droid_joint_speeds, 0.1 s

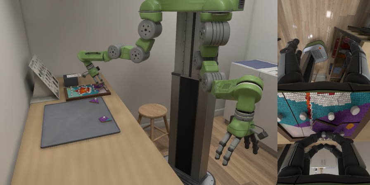R joints 74 25 55 5 26 -128 86, 131 -672 49, -39 20 -90, -44 -90 -1, 8, tips 18 -12 146, 18 12 146, -18 7 144, -18 -8 144. L joints 46 -31 84 57 123 144 -124, 336 464 98, 0 0 -100, 93 -36 0, 126, tips 18 74 147, 18 -74 147, -18 -74 147, -18 74 147. Torso joints 701. Base. Camera 1050 674 601, -66 -66 -37, -71 71 -1

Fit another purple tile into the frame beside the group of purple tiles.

[-0.01, -0.03, 0.00, 0.01, -0.01, 0.03, -0.01, 1.00, 0.000, 0.000, 0.000, 0.000, 0.000, 0.000, 0.000, 0.000, 0.000, 0.000, 0.000, 0.000, 0.00, 0.00, 0.00, 0.00, 0.00, 0.00, 0.00, 0.00, 0.000, 0.000, 0.000, 0.000, 0.000, 0.000, 0.000, 0.000, 0.000, 0.000, 0.000, 0.000, 0.000, 0.000, 0.000, 0.00]
